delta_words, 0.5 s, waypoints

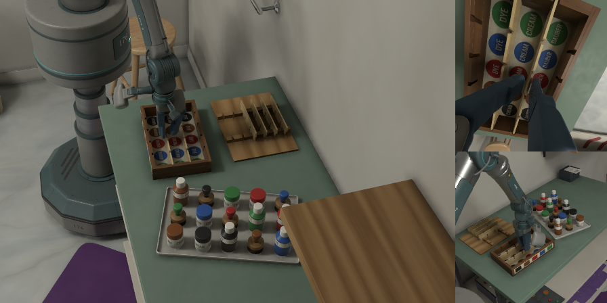R -143 1376 1417, -2 100 0, -98 -2 -22, 14. Base. Camera 1432, 3 72 70, 100 -4 0

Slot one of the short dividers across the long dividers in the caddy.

R right 63 up 27 away 21 tipaway 0 B500500500
